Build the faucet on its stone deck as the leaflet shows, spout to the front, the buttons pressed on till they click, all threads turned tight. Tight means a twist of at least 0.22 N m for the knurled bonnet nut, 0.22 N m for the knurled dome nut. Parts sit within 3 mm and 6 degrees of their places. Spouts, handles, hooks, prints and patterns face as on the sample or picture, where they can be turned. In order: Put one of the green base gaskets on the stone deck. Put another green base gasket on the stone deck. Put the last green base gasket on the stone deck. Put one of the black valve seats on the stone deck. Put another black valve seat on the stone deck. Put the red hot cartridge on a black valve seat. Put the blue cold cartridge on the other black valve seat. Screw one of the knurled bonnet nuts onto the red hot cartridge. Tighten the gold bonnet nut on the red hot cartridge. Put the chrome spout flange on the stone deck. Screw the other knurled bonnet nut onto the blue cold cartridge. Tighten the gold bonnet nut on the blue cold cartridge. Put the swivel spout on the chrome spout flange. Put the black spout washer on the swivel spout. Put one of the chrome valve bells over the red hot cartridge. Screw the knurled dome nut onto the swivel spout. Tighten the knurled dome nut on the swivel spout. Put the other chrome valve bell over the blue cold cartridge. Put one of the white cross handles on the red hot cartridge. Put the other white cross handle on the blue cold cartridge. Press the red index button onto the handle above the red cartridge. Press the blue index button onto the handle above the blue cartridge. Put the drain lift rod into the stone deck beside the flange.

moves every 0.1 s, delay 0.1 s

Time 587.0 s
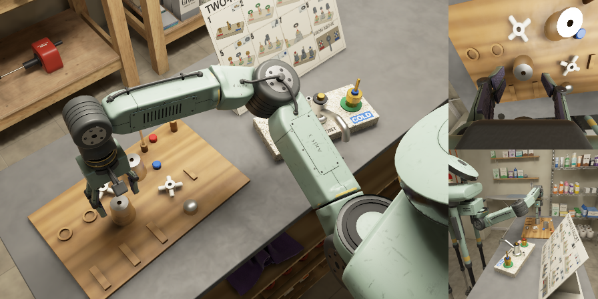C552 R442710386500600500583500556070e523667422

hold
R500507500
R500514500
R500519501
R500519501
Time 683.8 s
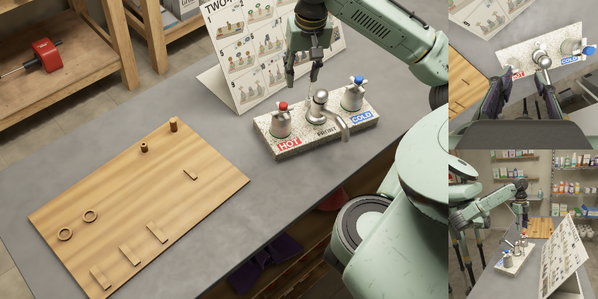C552 R543684449500600500599500512048e615664414

R494500491
hold
hold
hold
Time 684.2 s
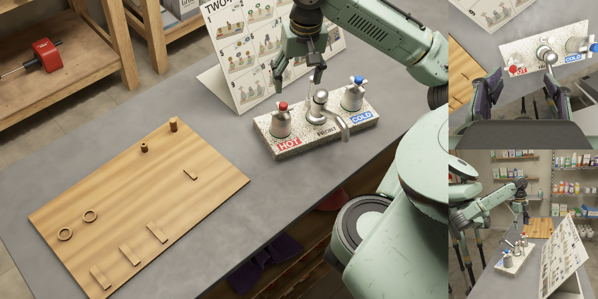C552 R540684446500600501599500515080e615664415

hold
hold
hold
hold
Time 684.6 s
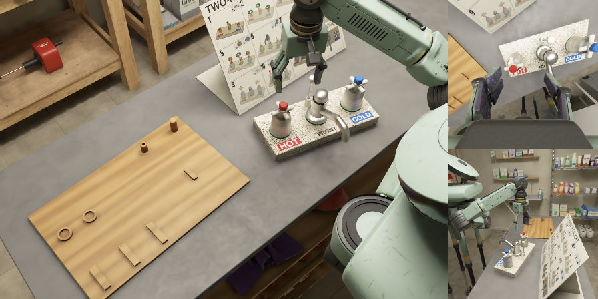C552 R541684446500600500599500515080e615664415

hold
hold
hold
hold
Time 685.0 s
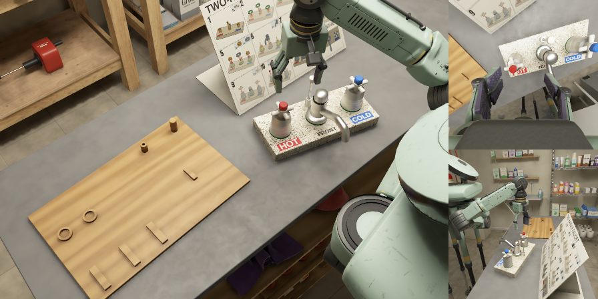C552 R541684446500600500599500515080e615664415

hold
hold
hold
hold
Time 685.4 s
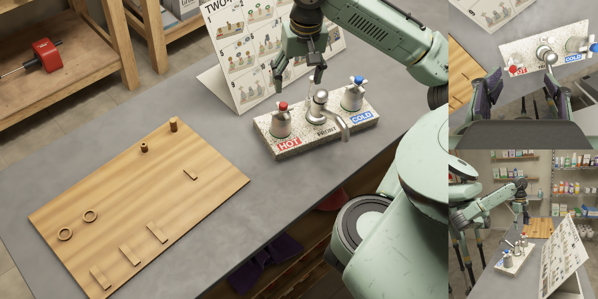C552 R541684446500600500599500515080e615664415

hold
hold
hold
hold
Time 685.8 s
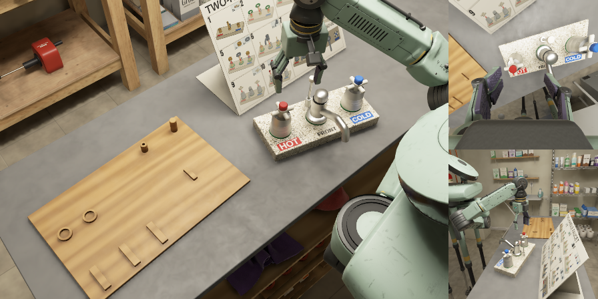C552 R541684446500600500599500515080e615664415

done
